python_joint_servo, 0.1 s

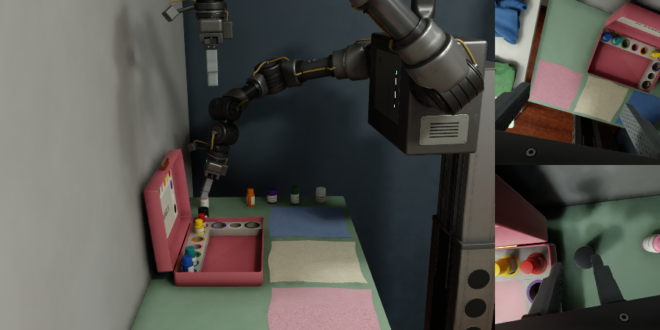R joints 79 33 -101 82 -57 -21 133, 637 -270 107, 34 1 -94, 3 -100 0, 34. L joints 139 7 -142 64 -81 61 128, 587 236 557, 0 0 -100, 0 -100 0, 110. Torso joints 878. Camera 575 1427 723, -5 -95 -30, -100 6 -2
right.servo_j([1.379, 0.581, -1.768, 1.427, -0.993, -0.360, 2.328])
right.gripper.move(0.034)
left.servo_j([2.430, 0.122, -2.475, 1.115, -1.405, 1.068, 2.239])
left.gripper.move(0.110)
torso.move(0.878)

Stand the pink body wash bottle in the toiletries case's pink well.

right.servo_j([1.378, 0.663, -1.779, 1.411, -0.945, -0.314, 2.216])
right.gripper.move(0.037)
left.servo_j([2.429, 0.124, -2.473, 1.118, -1.405, 1.065, 2.241])
